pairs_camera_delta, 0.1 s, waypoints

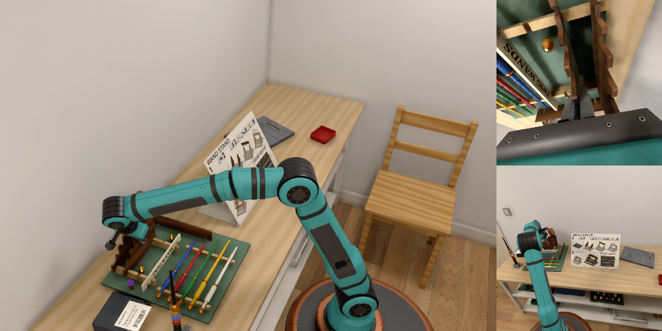R -370 255 1556, 13 51 85, -93 -24 29, 6. Camera 2004, 2 -80 -60

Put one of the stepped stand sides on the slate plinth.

position x=+1 y=-25 z=-18 grip=-5
